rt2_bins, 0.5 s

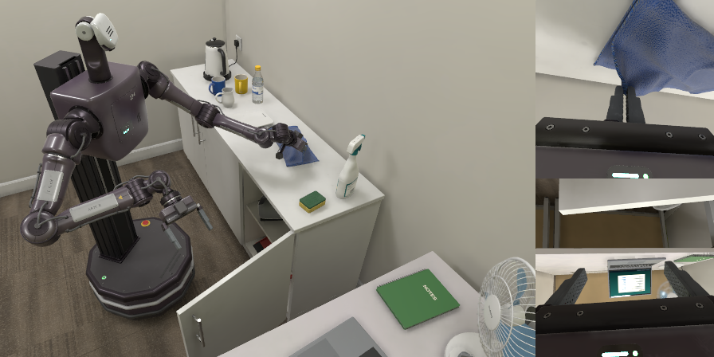R 508 -291 876, 71 -41 -58, 50 87 0, 110. L 714 408 806, 37 64 -68, -86 51 1, 4. Camera 952 -1011 1802, -21 74 -64, 96 29 2

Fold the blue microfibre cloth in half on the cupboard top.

0 128 128 128 128 128 128 0 162 132 104 130 128 116 250
